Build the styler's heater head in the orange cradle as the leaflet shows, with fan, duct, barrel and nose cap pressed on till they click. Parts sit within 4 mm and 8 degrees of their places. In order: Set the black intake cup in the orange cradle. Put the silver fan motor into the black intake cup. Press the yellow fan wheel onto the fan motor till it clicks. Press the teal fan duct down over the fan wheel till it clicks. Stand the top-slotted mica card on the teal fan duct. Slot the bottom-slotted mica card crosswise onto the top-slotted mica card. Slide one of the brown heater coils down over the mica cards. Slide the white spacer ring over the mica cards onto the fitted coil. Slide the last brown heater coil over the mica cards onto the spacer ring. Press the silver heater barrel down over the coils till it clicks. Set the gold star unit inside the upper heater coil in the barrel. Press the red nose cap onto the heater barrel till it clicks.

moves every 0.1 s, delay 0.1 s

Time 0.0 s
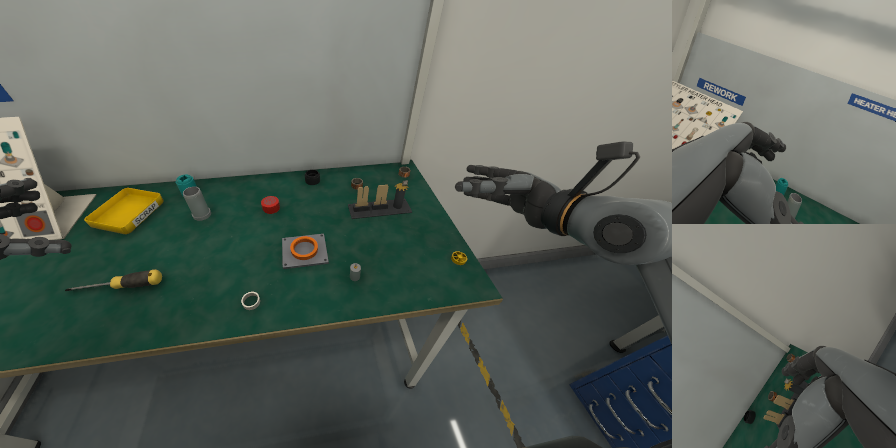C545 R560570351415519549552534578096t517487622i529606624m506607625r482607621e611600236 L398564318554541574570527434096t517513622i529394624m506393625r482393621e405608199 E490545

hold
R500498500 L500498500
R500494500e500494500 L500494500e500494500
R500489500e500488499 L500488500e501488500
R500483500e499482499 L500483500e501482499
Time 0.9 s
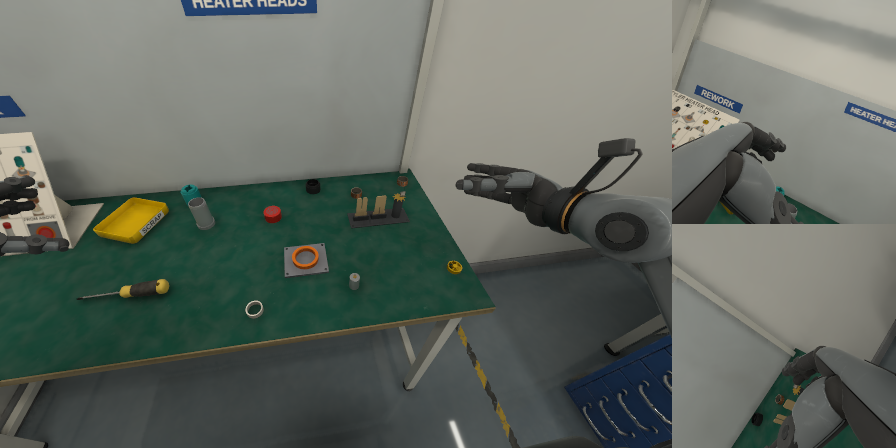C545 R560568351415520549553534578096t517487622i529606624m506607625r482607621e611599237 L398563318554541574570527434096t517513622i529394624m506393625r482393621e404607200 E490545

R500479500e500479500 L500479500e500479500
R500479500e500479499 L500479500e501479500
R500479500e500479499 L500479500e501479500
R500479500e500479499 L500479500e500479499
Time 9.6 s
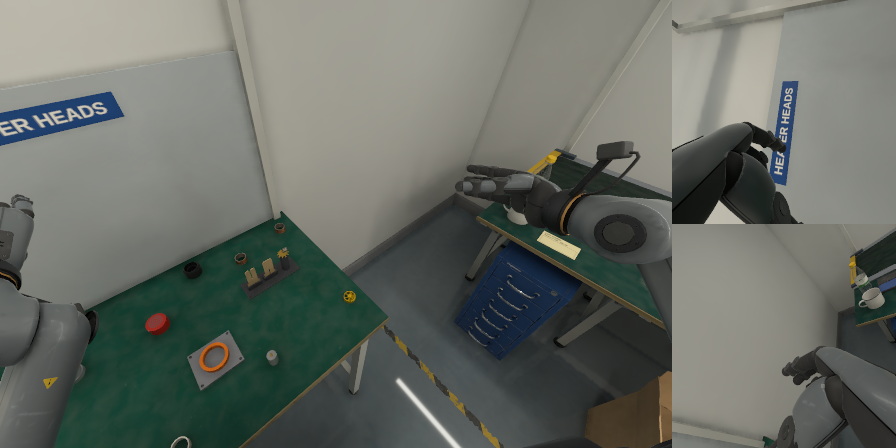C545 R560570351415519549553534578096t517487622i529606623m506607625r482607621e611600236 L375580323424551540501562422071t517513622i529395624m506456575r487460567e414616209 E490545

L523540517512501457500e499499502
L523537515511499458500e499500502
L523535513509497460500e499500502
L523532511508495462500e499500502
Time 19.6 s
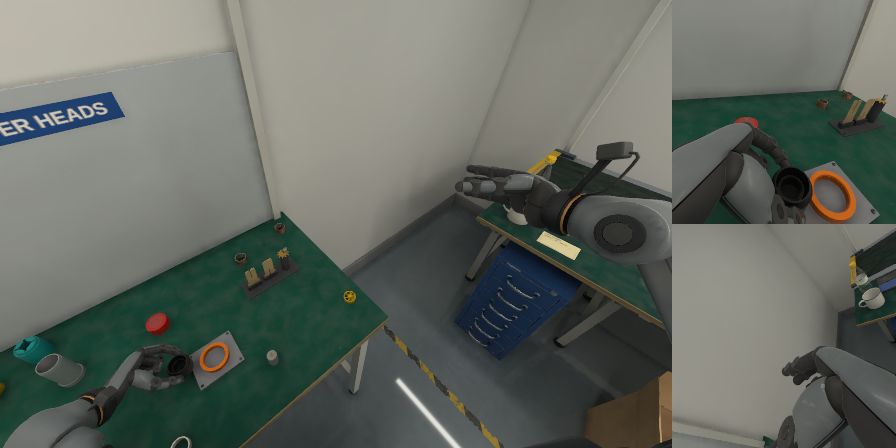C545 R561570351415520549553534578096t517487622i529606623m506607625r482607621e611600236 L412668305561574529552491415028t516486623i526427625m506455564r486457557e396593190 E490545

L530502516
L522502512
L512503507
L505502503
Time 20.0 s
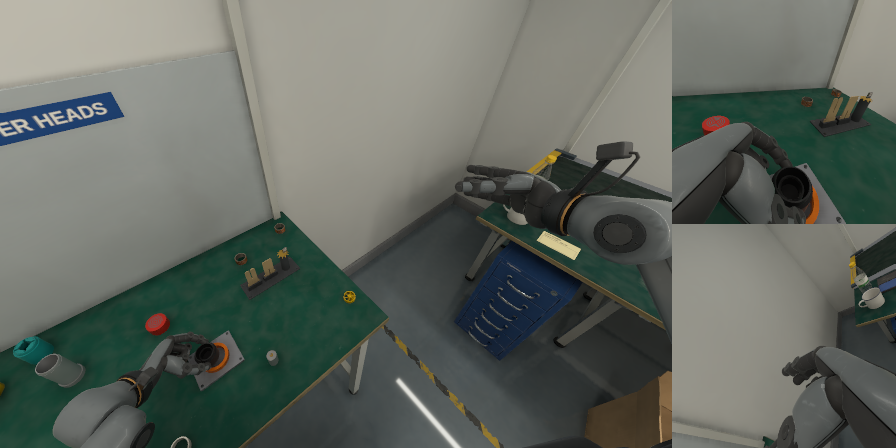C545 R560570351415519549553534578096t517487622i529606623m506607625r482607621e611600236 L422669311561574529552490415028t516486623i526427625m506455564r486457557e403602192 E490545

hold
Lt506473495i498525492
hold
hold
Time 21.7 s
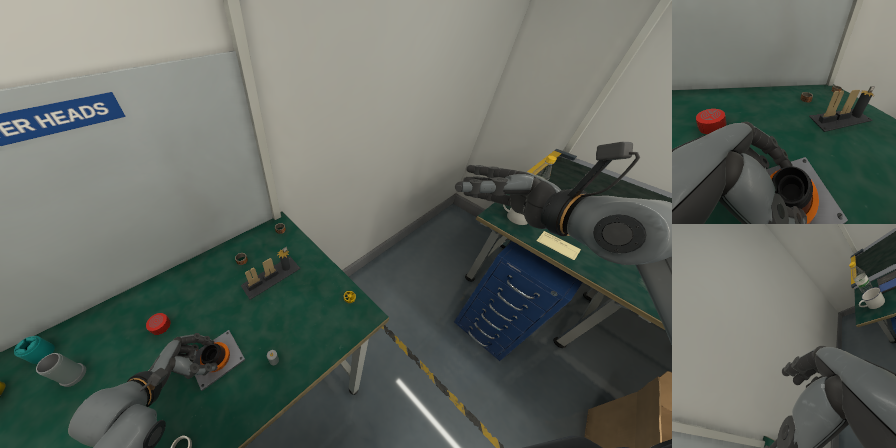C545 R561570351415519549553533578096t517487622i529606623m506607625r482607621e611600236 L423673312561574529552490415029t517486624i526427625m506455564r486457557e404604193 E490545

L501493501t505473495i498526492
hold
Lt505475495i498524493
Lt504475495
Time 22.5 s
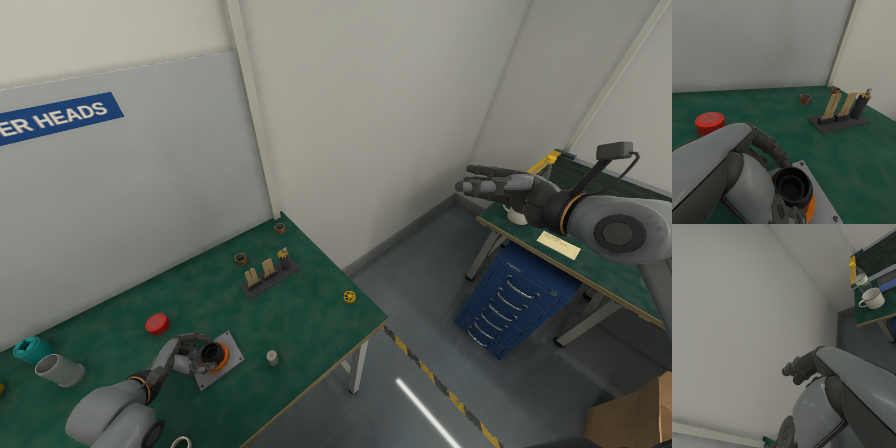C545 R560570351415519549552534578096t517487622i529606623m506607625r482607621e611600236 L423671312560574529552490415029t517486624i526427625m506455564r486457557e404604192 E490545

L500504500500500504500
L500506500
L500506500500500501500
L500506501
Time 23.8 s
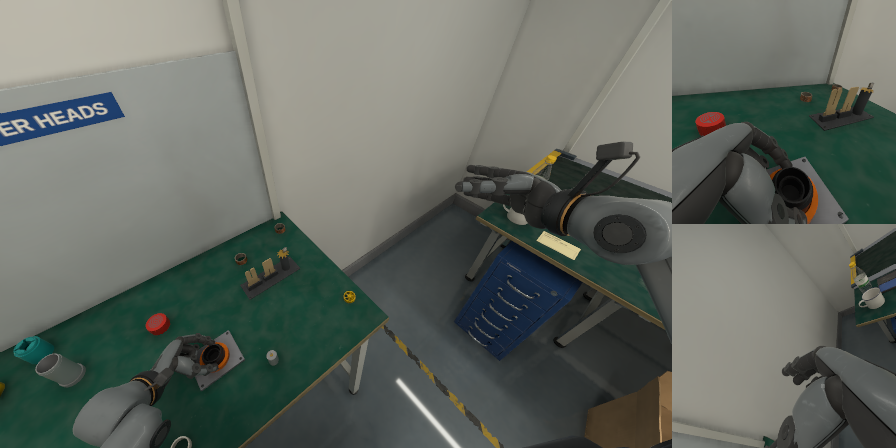C545 R560570351415519549552534578096t517487622i529606623m506607625r482607621e611600236 L423673312557577529553493415031t517488624i526426626m506455564r486457557e407606192 E490545

Lt500502500i500498499
L499499499t500502500i500497500
L497491498t501507500i501489500m500501504r500501504
L494482497t501505500i501490500m500502507r500502506
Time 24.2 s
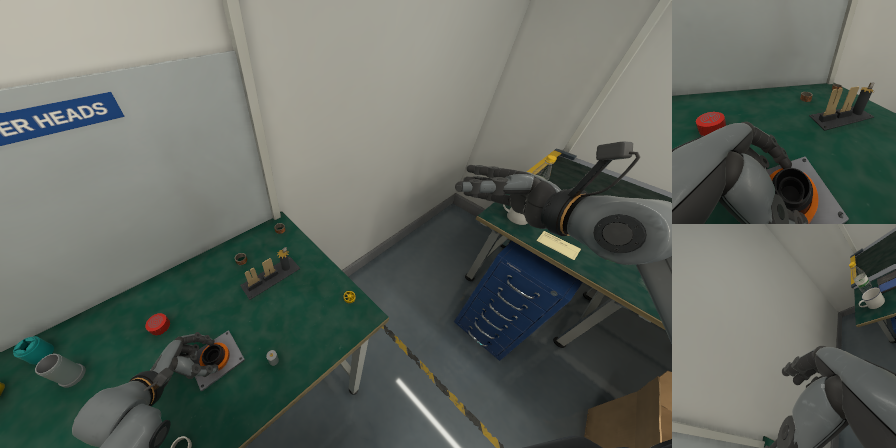C545 R560570351415519549552534578096t517487622i529606623m506607625r482607621e611600236 L423672311557577529553492415037t517492624i526422625m506455564r486457557e406605192 E490545

L493478496t500501500m500502507r500502507e486485494
L493480497i500498500m500500506r500501506
L496487499m500499505r500501504
Lt500499500i500501500
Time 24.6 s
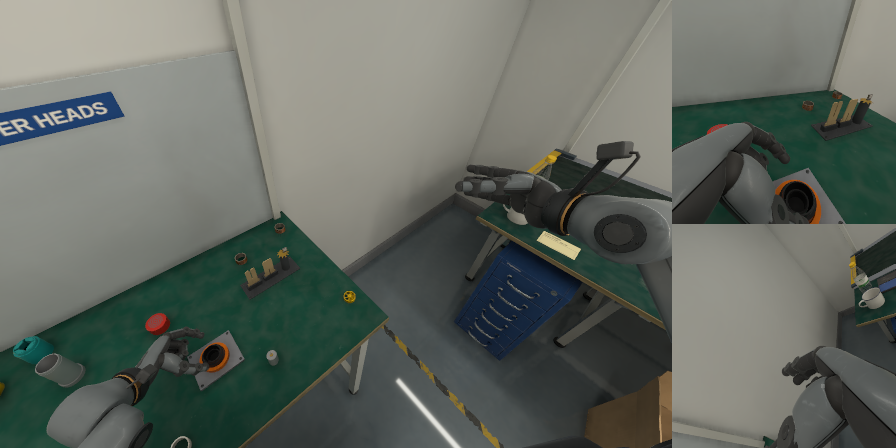C545 R560570351415519549552534578096t517487622i529606623m506607625r482607621e611600236 L420664310557577529553492415041t517493624i527415625m506456573r487459565e402600190 E490545

hold
Lr500500501
L503500500500501500500t500499500i500503500
L516499501500508500500t500494500i499505500
L532497503499515501500t500491500
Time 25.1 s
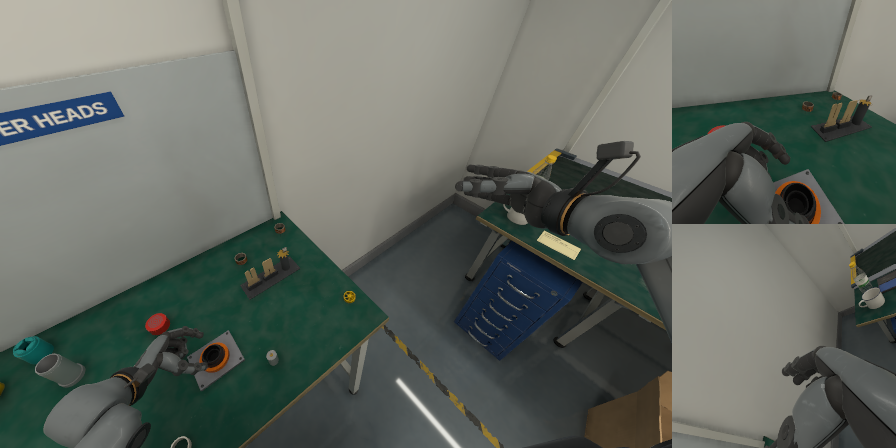C545 R560570351415519549552534578096t517487622i529606623m506607625r482607621e611600236 L421664310558577527551492414039t517492624i527417625m506456575r487460567e400599191 E490545

L548496505498523502500t500497500i500505500
L557495506498527502500t500498500i500504500
L550496504498524502500t500499500
L536497502498517501500t500498500
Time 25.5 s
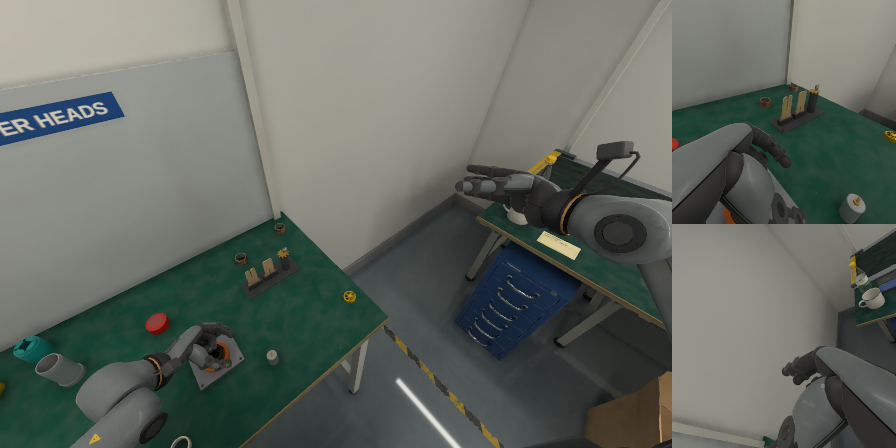C545 R560570351415519549553534578096t517487622i529606623m506607625r482607621e611600236 L442662312561579506520491402031t517486624i526423625m506456575r487460567e390595205 E490545

L519498501499509501500i500503500
L506499500500503500500t500491499i499511498m500500498r500500498
Lt500498500i500502500m500501500r500500499
Li500497500m500500501r500500501
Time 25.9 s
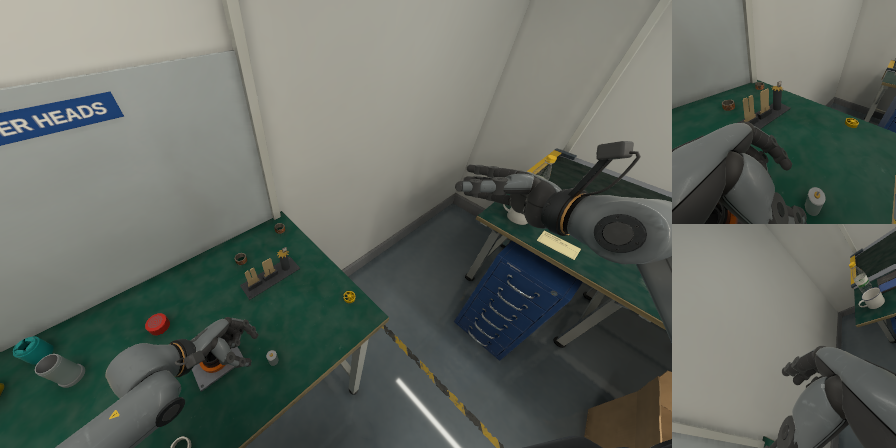C545 R560570351415519549553534578096t517487622i529606623m506607625r482607621e611600236 L449662312561580497509490401022t517481623i526430624m506456574r487460566e388595210 E490545

L502501501r500500501
L513510501t500502500
L523519500
L523522499
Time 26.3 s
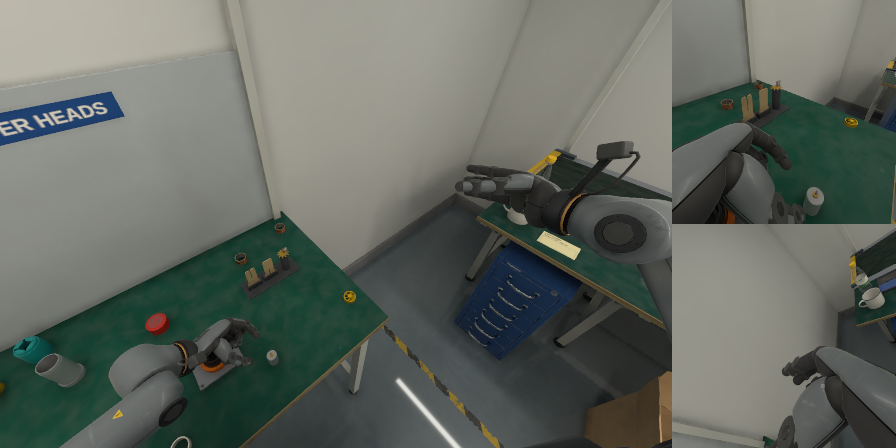C545 R561570351415520549553534578096t517487622i529606623m506607625r482607621e611600236 L453665312561579497509490401027t517483624i526424625m506456575r487460567e393600210 E490545

L517519499
L510514499
L505509500
L502505500
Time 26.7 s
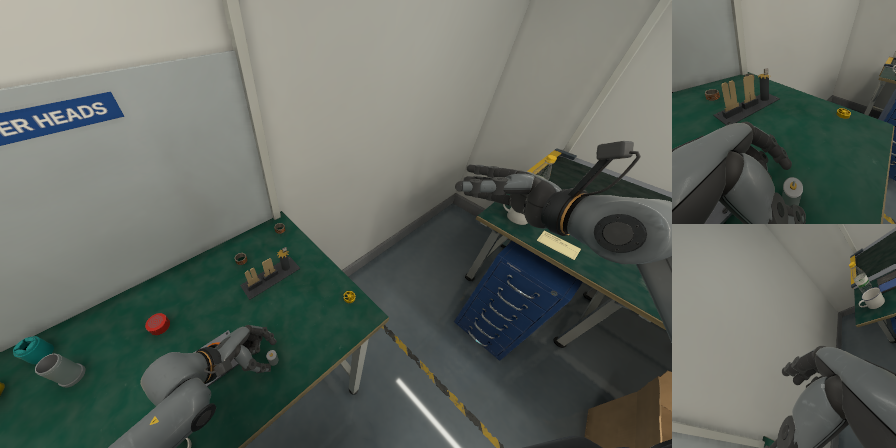C545 R560570351415519549553534578096t517487622i529606623m506607625r482607621e611600236 L459672312561579497509490401027t517484624i526424625m506456575r487460567e398606210 E490545

hold
hold
hold
Lt500494500i499505500
Lt500488500i499510500
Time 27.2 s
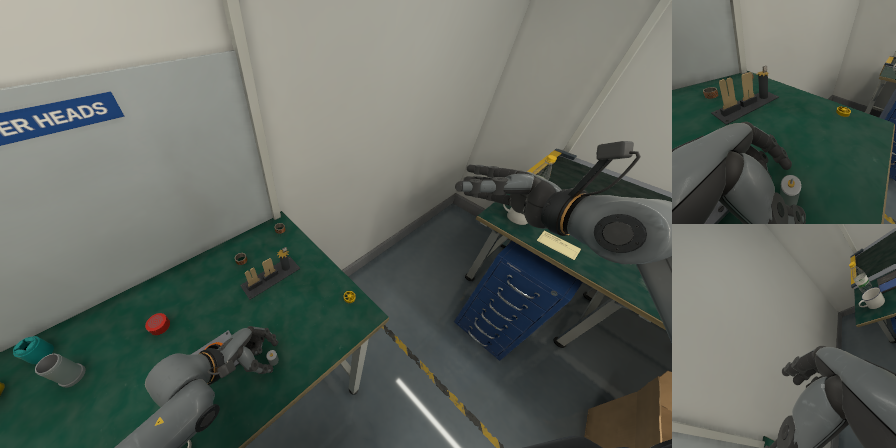C545 R560570351415519549552534578096t517487622i529606623m506607625r482607621e611600236 L460673312561579497509490401027t517484624i526424625m506456575r487460567e398606210 E490545

Lt500487500i499511500
Lt500489500i499511500
Lt501497499i500503499m500500499
Lt501490497i499510497m500500497r500500498
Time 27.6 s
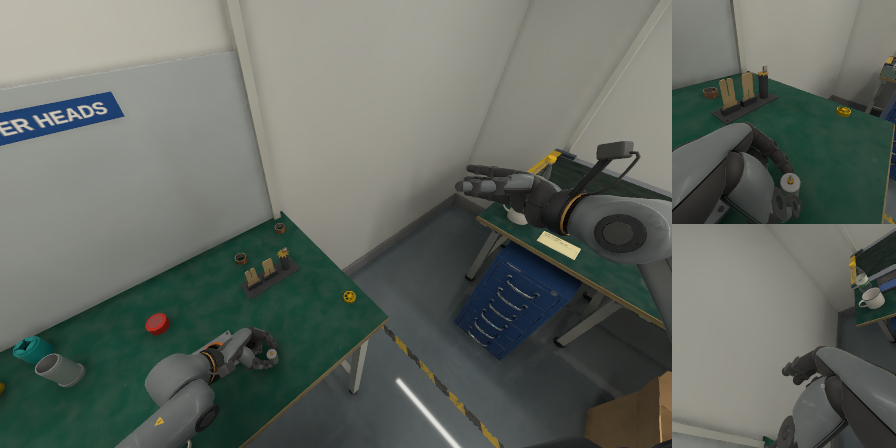C545 R560570351415519549552534578096t517487622i529606623m506607625r482607621e611600236 L460673312561579497509490401010t516472624i525435625m506456575r487460567e398606210 E490545

Lt502481493i498518492r500500497
Lt503477492i498522491m500500497r500500497
Lm500500497r500500497
Lt506477492i498523491m500500497r500500497
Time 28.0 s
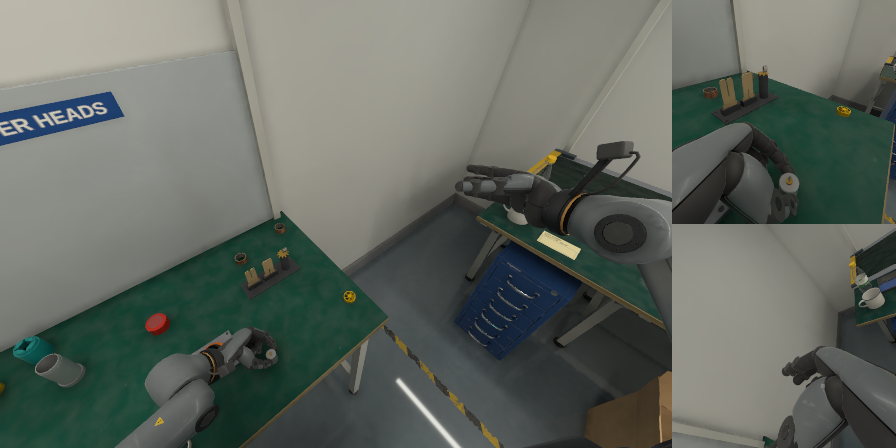C545 R560570351415519549552534578096t517487622i529606623m506607625r482607621e611600236 L460673312561579497509490401007t514469622i525437624m506456572r487460564e398606210 E490545

Lm500500497r500500497
Lm500500497r500500497
hold
L499494500m500500497r500499497
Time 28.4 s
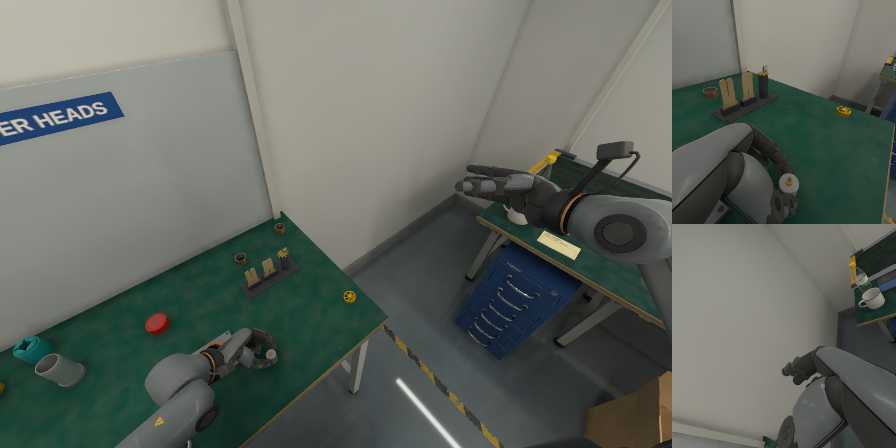C545 R560570351415519549552534578096t517487622i529606623m506607625r482607621e611600236 L460673312561579497509490401006t514469623i525437624m506456568r487460560e398606210 E490545

L498484500
L490474500500498500500t507477492m500500497
L477467500500494500500r500499499
L468465500500490500500
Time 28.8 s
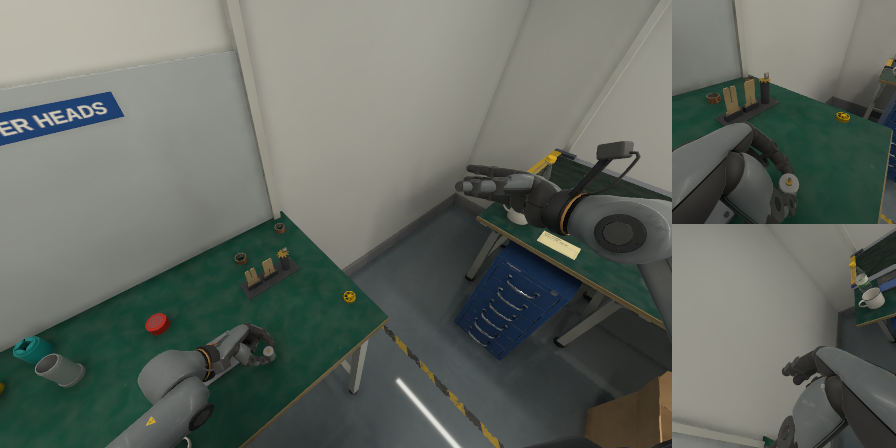C545 R560570351415519549552534578096t517487622i529606623m506607625r482607621e611600236 L456665312561579499511490401006t514469623i525437624m506456565r487459558e394601207 E490545

L465465500500489500500
L461469499500488500500
L454477497500487500500
L450487494499486500500t508477492m500499499r500499499e494477478
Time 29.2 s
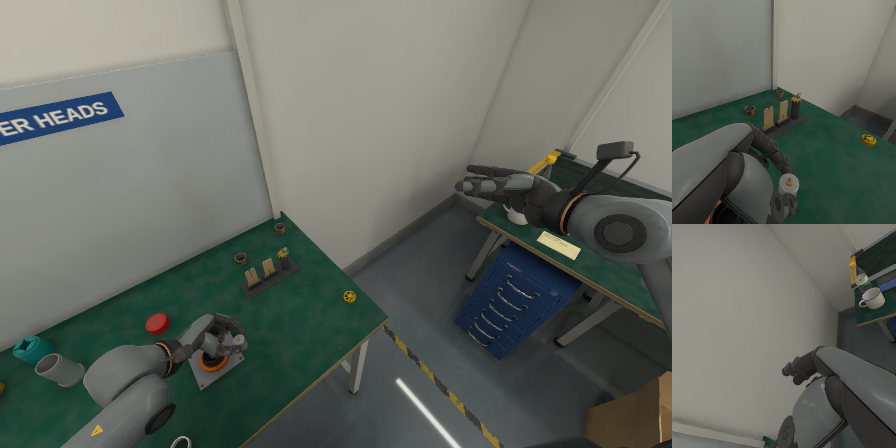C545 R560570351415519549552534578096t517487622i529606623m506607625r482607621e611600236 L440650312560580510528490405006t514469623i525437624m506456564r487458557e391593198 E490545

L450496491500485500500
L453508488500485500500
L458520487500487500500
L466525488500489500500
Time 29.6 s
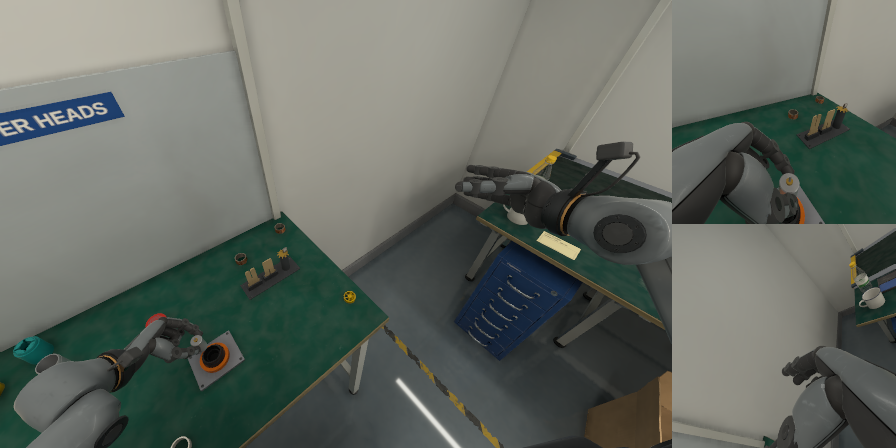C545 R561570351415519549552534578096t517487622i529606623m506607625r482607621e611600236 L419651308557579522548490413007t515470623i525437624m506455563r486457556e393588189 E490545

L475524491500492500500
L485517494500495500500
hold
L499501499
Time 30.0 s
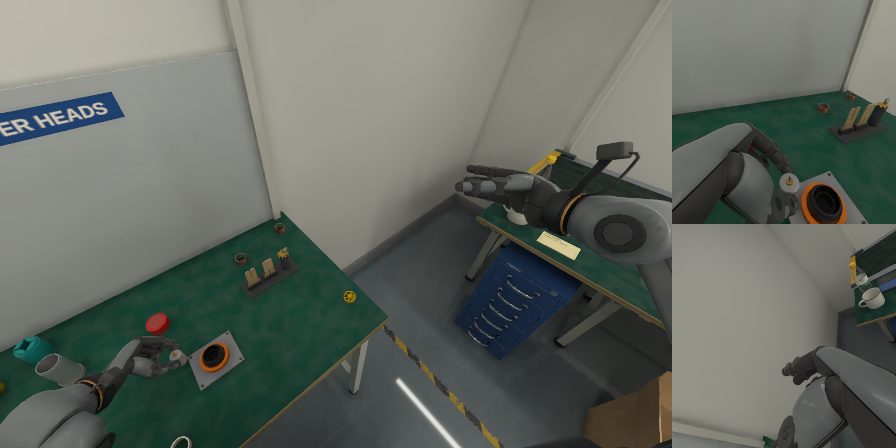C545 R561570351415519549552534578096t517487622i529606623m506607625r482607621e611600236 L410659305555579528557489418007t515470623i525437624m506455563r486457556e397591186 E490545

hold
hold
L513501506
L526502512t508477492i498523490
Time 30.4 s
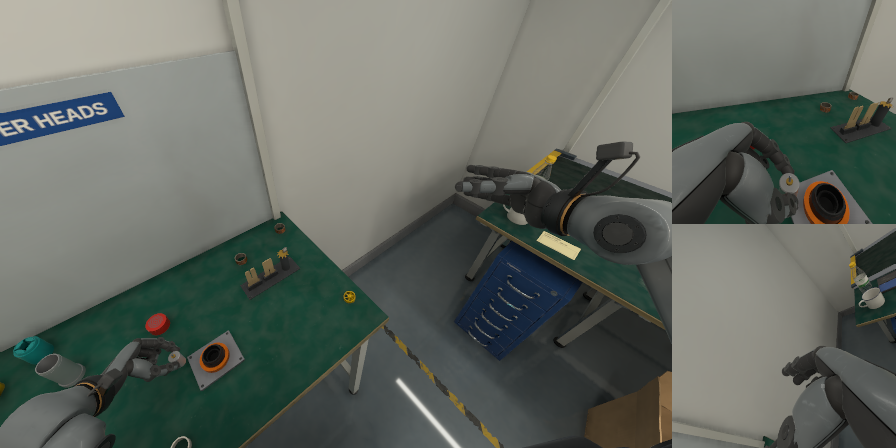C545 R561570351415519549553534578096t517487622i529606623m506607625r482607621e611600236 L411660306554579527557489418007t515470623i525437624m506455563r486457556e398593186 E490545

L531502514
L530503512499500501500
L520506508
L510510504500500500500
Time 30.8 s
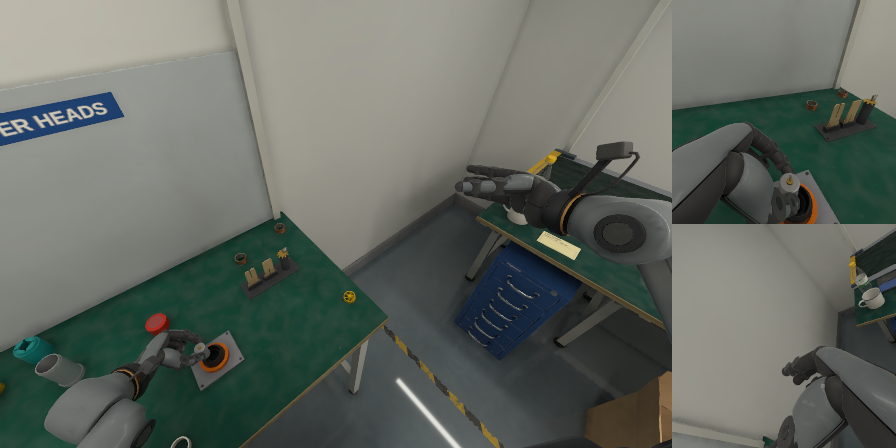C545 R560570351415519549553534578096t517487622i529606623m506607625r482607621e611600236 L423662311554580527557489418008t516470623i525437624m506455563r486457556e405603189 E490545

L503512502
L500513500
L500512500
L500511500
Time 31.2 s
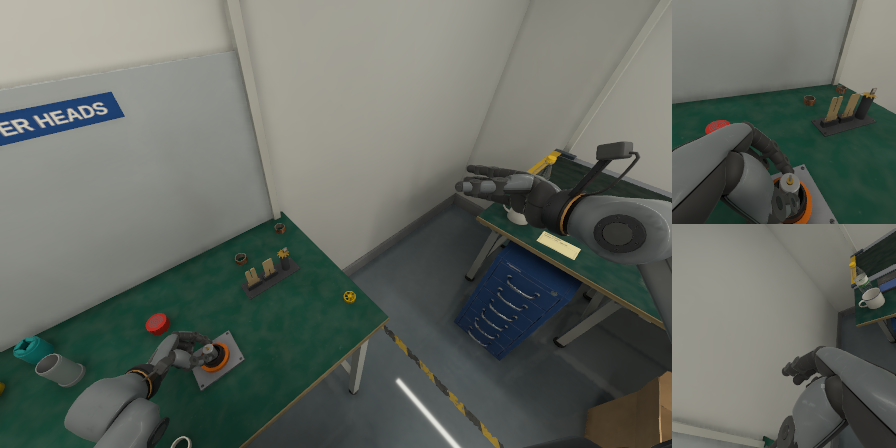C545 R561570351415520549553534578096t517487622i529606623m506607625r482607621e611600236 L424667311554580527557489418008t517470623i525437624m506455563r486457556e408605191 E490545

L500508500
L500506500
hold
L500504499
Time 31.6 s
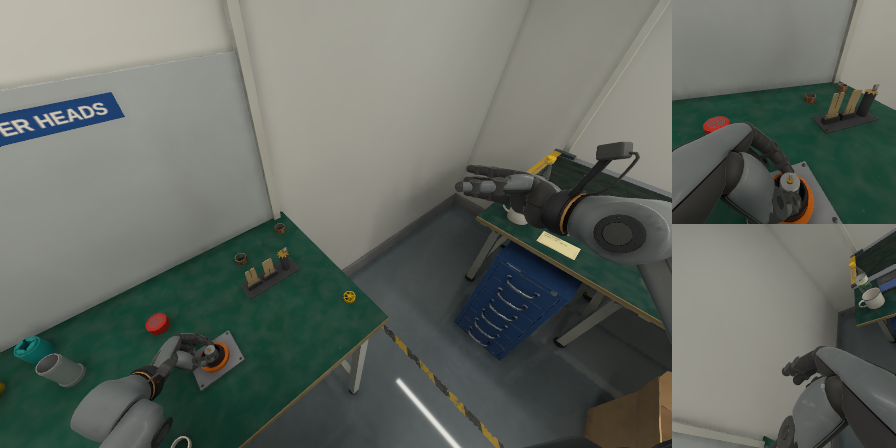C545 R560570351415519549552534578096t517487622i529606623m506607625r482607621e611600236 L424669312554580527557490418008t519470623i525437624m506455563r486457556e408606191 E490545

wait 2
Lt502482493i498520492
Lt502491499i500505500m500501502r500500501
Lt500513503i501484503m500501505r500501503
Lt499532502i503468503m500501508r500501505
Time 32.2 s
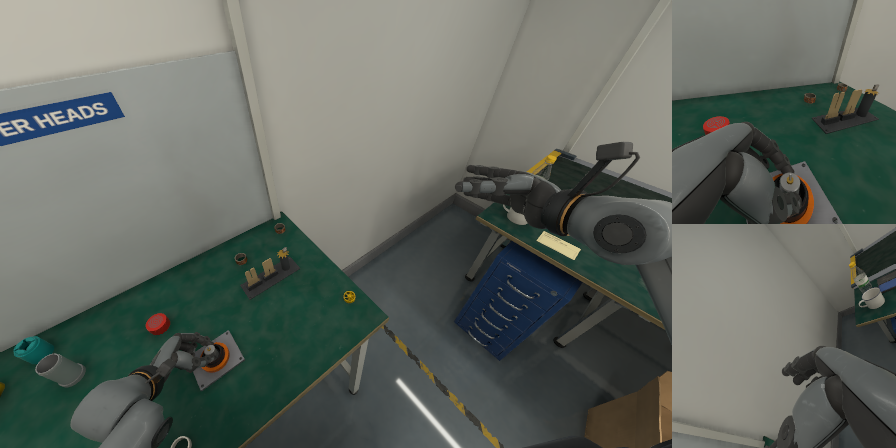C545 R560570351415519549552534578096t517487622i529606623m506607625r482607621e611600236 L424669312554580527557490418008t519471623i525437625m506455564r486457557e408606191 E490545

Lt498539499i503465501m500499507r500503507
Lt497534498i502476497m500500506r500502507
Lt498521495i501486496m500500505r500501505
Lm500501503r500500503
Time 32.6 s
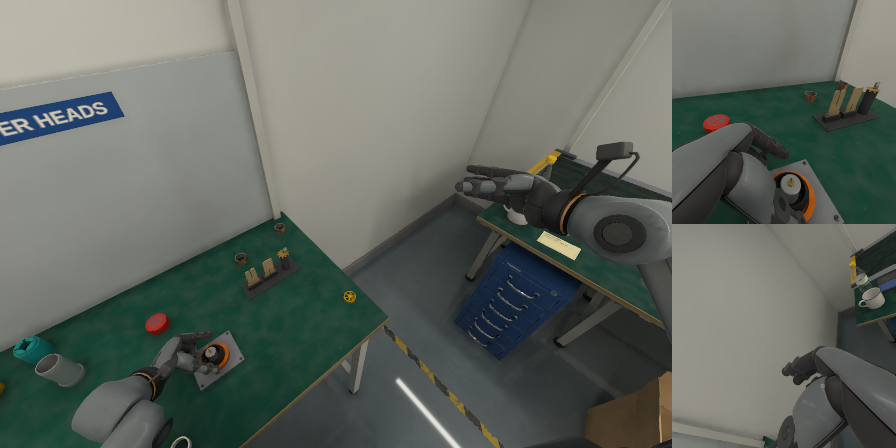C545 R561570351415520549553534578096t517487622i529606623m506607625r482607621e611600235 L424670311554580527557489418061t518506624i528402626m506456573r487460565e409606191 E490545

hold
Lt500502500
hold
hold
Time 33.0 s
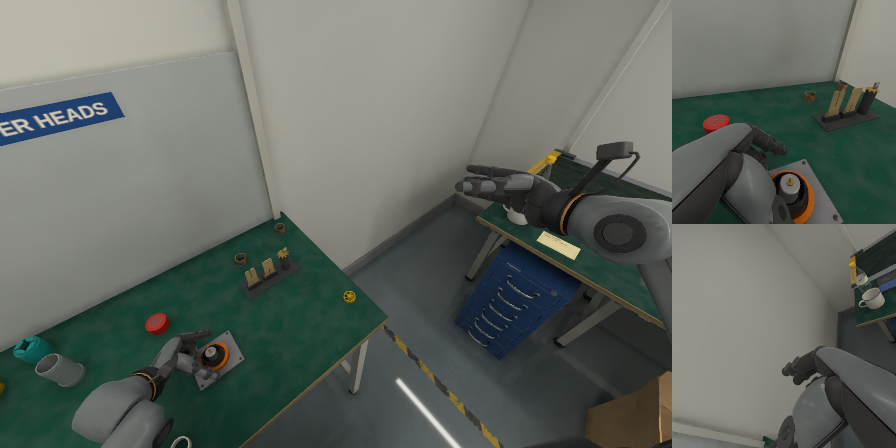C545 R560570351415519549553534578096t517487622i529606623m506607625r482607621e611600236 L424670311554580527557489418070t517514622i529399625m506456575r487460567e408606191 E490545

hold
L496489498t500495502i500503500
L493477499t500489502i499509500e486487496
L497465506500502501500t500487502i499510500e479485503
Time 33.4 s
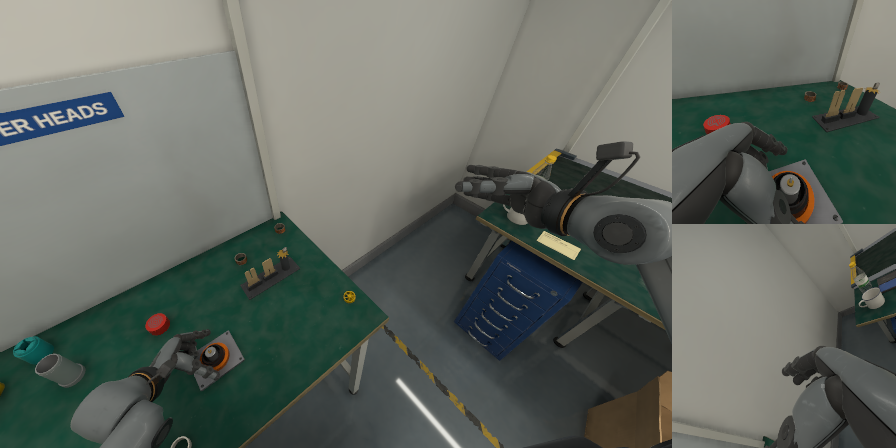C545 R560570351415519549552534578096t517487622i529606623m506607625r482607621e611600236 L423666311554580527557489418065t517511623i528402626m506456575r487460567e406603190 E490545

L504460516499504501500t500489500
L515464529499507502500t500490495i500507493
L526473539499510503500t500490490i499509488
L535485543499511504500t500488485i499511485
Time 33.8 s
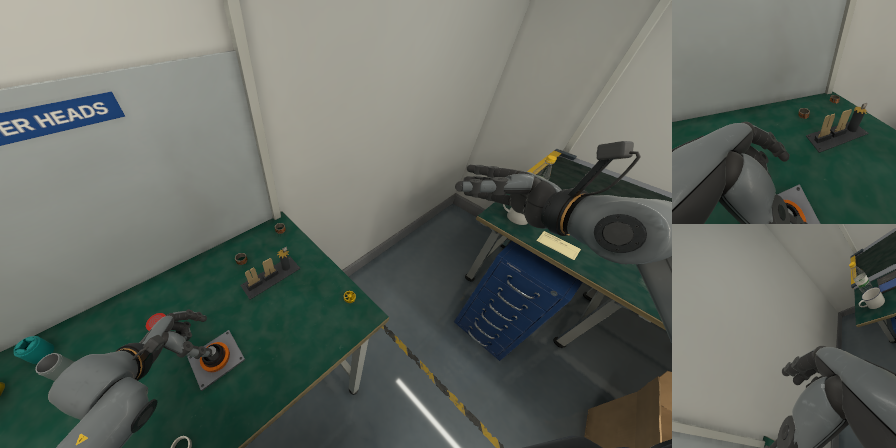C545 R561570351415519549553533578096t517487622i529606623m506607625r482607621e611600236 L427651320554581522551490414043t517495622i527414622m506456575r487460567e397602202 E490545

L541495543499511504500t500487495i499507500m500500499r500500499
L547499540499511504500t500501499i500499499m500499500r500500501
L550499535500510504500t500500496i500500496m500499500r500500501
L553499528500510504500t501492498i500510495m500500499r500500499
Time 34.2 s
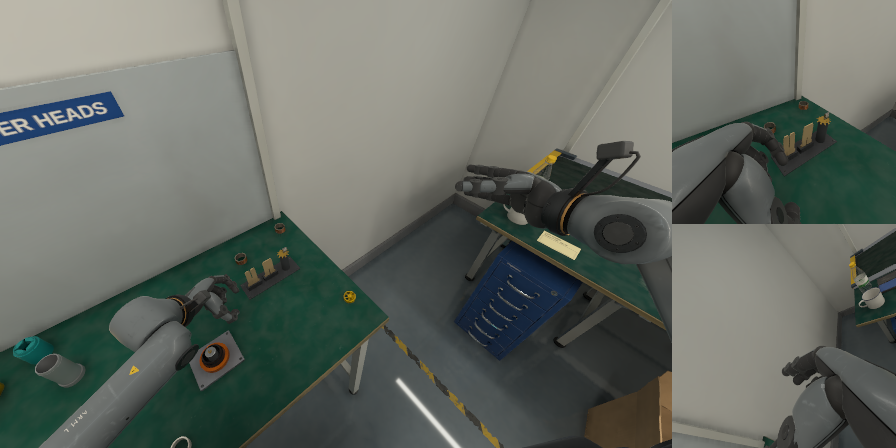C545 R560570351415520549553534578096t517487622i529606623m506607625r482607621e611600236 L445649337551585512536491407030t517485614i527421615m506456575r487460567e400609225 E490545

L556500523500510504500t500502499i500499498m500501500r500500499
L557503519500509504500t500501500i500500499
L556508517500509504500t500504497i501496498m500500501r500500501
L554517516501508503500i500499498e528506532
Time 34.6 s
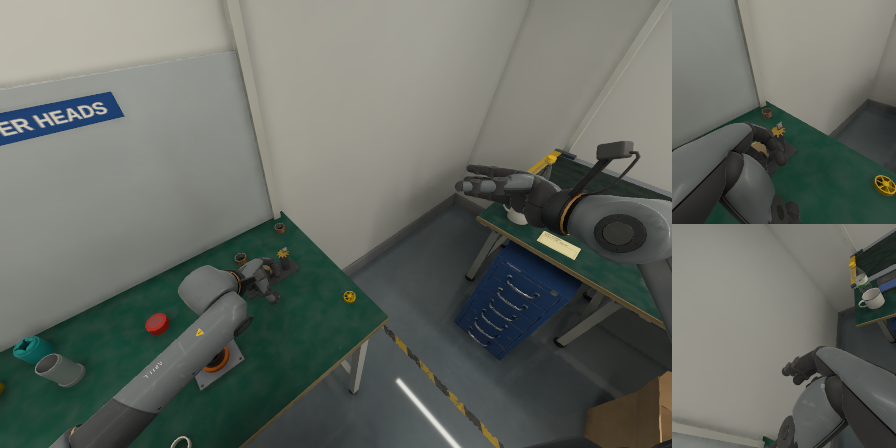C545 R560570351415520549553534578096t517487622i529606623m506607625r482607621e611600236 L469650347547588504523492403028t517485611i527423611m506457575r487460566e410614243 E490545

L550527515501507502500
L548533515501506502500
L545535515501505502500
L536530512500504502500
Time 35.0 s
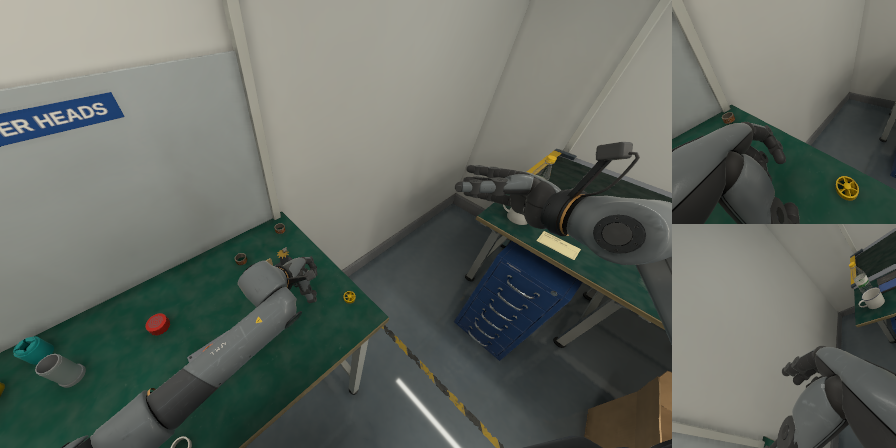C545 R560570351415520549553534578096t517487622i529606623m506607625r482607621e611600236 L491662354544590500513494401029t518485608i527423609m506456575r487460567e425616255 E490545

L525522508500503501500
L513512504
hold
hold
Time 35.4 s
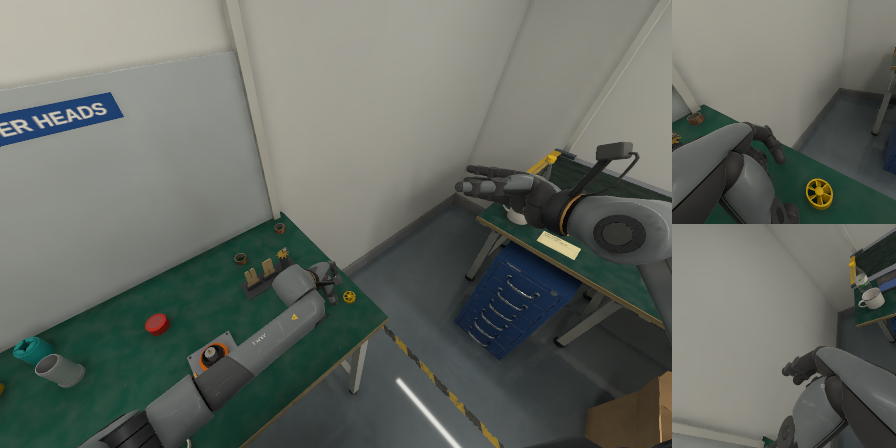C545 R560570351415519549553534578096t517487622i529606623m506607625r482607621e611600235 L500670357542591498509494401029t518485608i527423609m506456575r487460567e431616259 E490545

hold
L512509498
L524518497
L524520497
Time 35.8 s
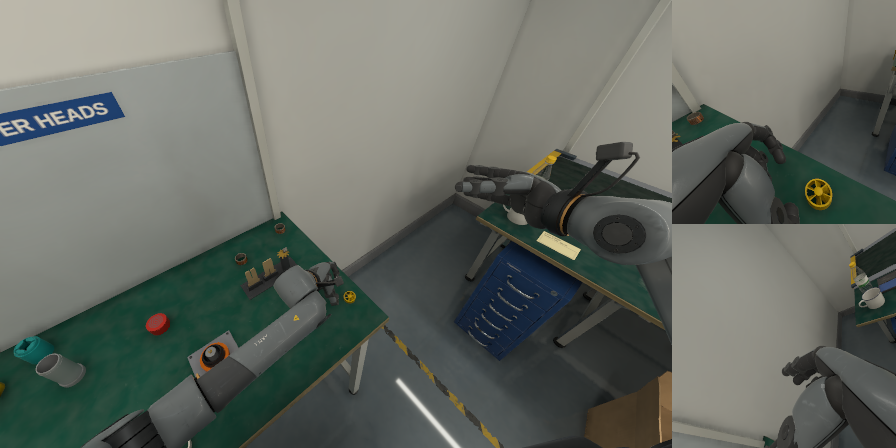C545 R561570351415520549553534578096t517487622i529606623m506607625r482607621e611600236 L503673357543590498509494401029t518485608i527423609m506456575r487460567e436617259 E490545

L517517498
L509513499
L505508499
L501504500
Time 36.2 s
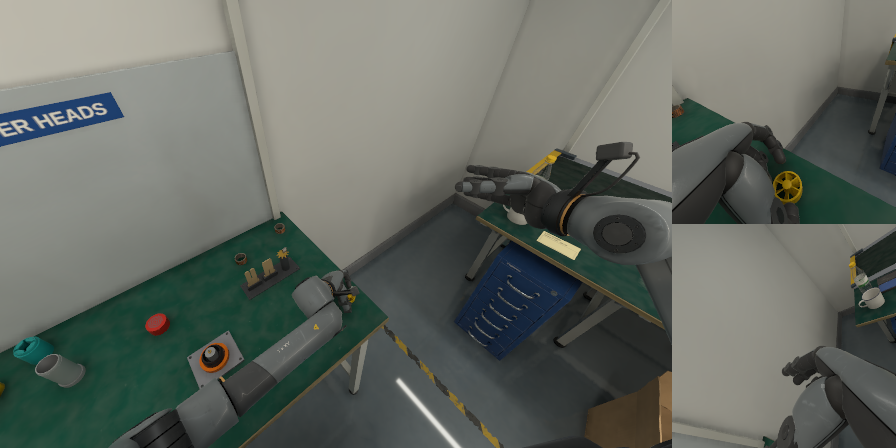C545 R560570351415519549552534578096t517487622i529606623m506607625r482607621e611600236 L509680356542591498509494401029t518485608i527423609m506456575r487460567e441618259 E490545

L501501500
hold
hold
hold
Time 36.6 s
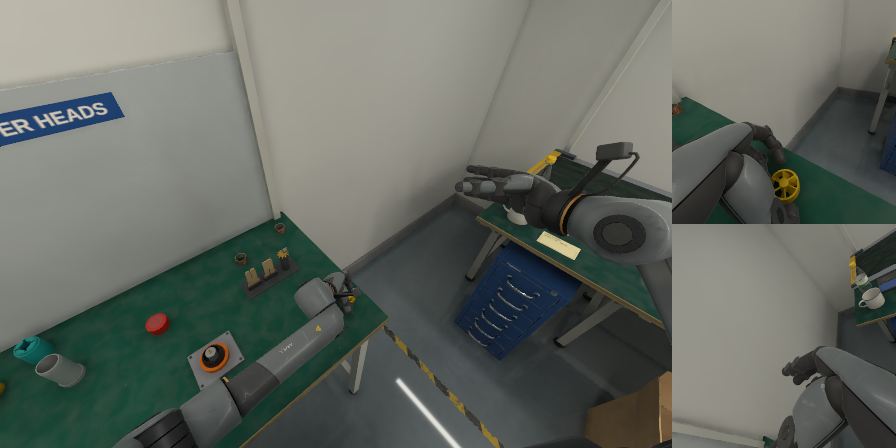C545 R560570351415519549552534578096t517487622i529606623m506607625r482607621e611600236 L510680356543591498509494401029t518485608i527423609m506456575r487460567e441618259 E490545

L499503500
L499505500
L500505500
L501505500
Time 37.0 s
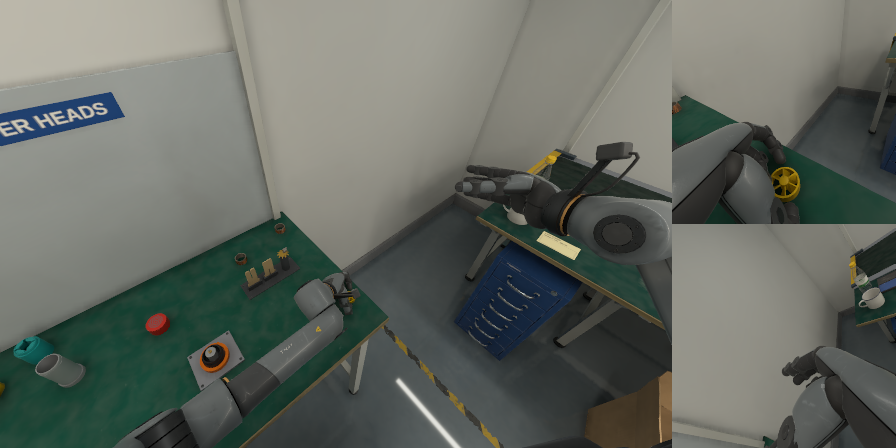C545 R560570351415519549553534578096t517487622i529606623m506607625r482607621e611600236 L510682356543590498509494401029t518485608i527423609m506456575r487460567e442618259 E490545

L500500500
Lt499500500
hold
hold
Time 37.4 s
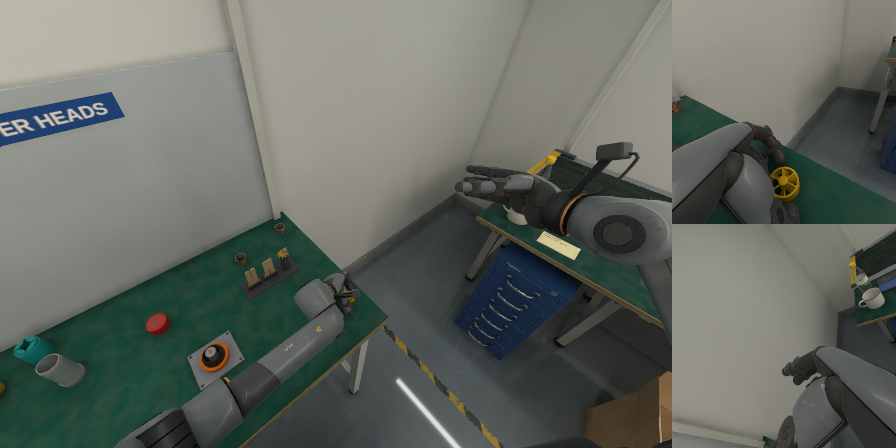C545 R560570351415519549552534578096t517487622i529606623m506607625r482607621e611600235 L510682356543590498509494401029t517485608i527423609m506456575r487460567e442618259 E490545

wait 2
Lt500497500i499503500
Lt500495500i499505500
L500501500
Lt500496500i499505500
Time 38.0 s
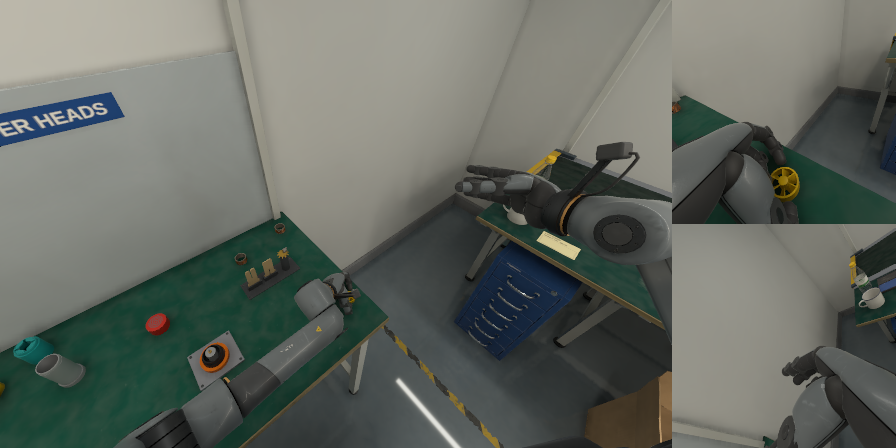C545 R560570351415519549552534578096t517487622i529606623m506607625r482607621e611600236 L510682356543590498509494401024t517482608i526426609m506456575r487460567e442618259 E490545

Li499505500
L500501500t500498500i500505500
L500502500t500497500i500505500
Lt500499500i500502499
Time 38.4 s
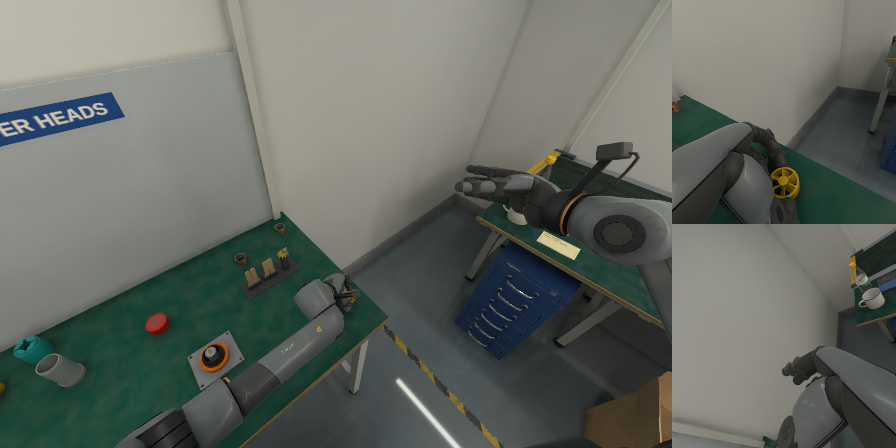C545 R560570351415519549552534578096t517487622i529606623m506607625r482607621e611600236 L510682356543590498509494401019t517479608i526431609m506456575r487460567e442618260 E490545

L499501500t501496499i500504498m500500497r500500497
Lt501492498i500507496
Li499508497m500500497r500500497
Lt500494499m500500497r500500497
